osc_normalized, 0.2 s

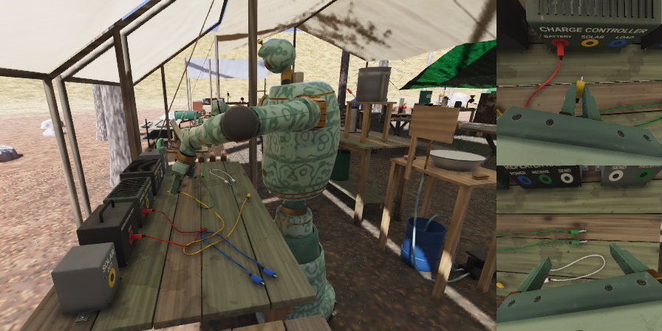R 396 -324 182, 37 11 -92, 24 -97 -2, 110. L 531 139 104, 38 -10 -92, -25 -97 0, 13. Base. Camera 427 1017 447, -19 -94 -29, -98 20 -1

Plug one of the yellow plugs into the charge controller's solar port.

[0.000, 0.000, 0.000, 0.000, 0.000, 0.000, -1.00, 0.137, 0.069, -0.041, -0.012, -0.005, 0.241, 1.00, 0.000, 0.000, 0.000]
